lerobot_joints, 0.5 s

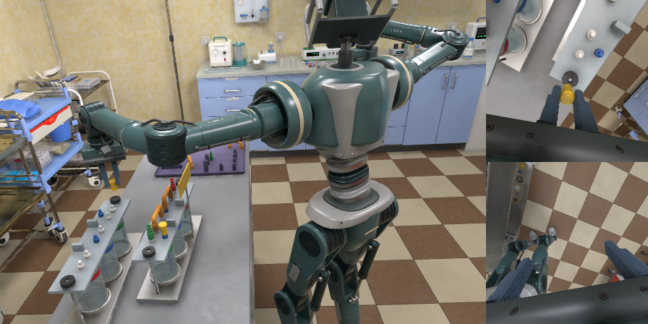R joints 30 106 -6 125 -64 102 -148, 281 -386 340, 0 0 -100, 0 -100 0, 110. L joints 63 97 -62 84 -86 92 -31, 324 620 217, 0 -1 -100, 31 95 -1, 20. Torso joints 481. Base. Camera -660 777 731, 75 -47 -46, -55 -83 -5
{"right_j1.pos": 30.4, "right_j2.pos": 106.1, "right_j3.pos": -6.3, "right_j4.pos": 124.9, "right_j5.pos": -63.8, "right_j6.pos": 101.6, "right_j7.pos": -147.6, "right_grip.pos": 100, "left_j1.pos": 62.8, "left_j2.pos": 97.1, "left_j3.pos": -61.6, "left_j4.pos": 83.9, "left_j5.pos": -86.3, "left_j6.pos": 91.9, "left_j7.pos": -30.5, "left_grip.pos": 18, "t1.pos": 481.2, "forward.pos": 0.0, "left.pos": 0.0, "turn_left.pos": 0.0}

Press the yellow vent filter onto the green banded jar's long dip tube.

{"right_j1.pos": 30.6, "right_j2.pos": 106.1, "right_j3.pos": -6.6, "right_j4.pos": 124.9, "right_j5.pos": -63.9, "right_j6.pos": 101.6, "right_j7.pos": -147.6, "right_grip.pos": 100, "left_j1.pos": 64.8, "left_j2.pos": 101.0, "left_j3.pos": -67.4, "left_j4.pos": 74.9, "left_j5.pos": -84.6, "left_j6.pos": 89.4, "left_j7.pos": -43.3, "left_grip.pos": 0, "t1.pos": 481.7, "forward.pos": 0.0, "left.pos": 0.0, "turn_left.pos": 0.0}
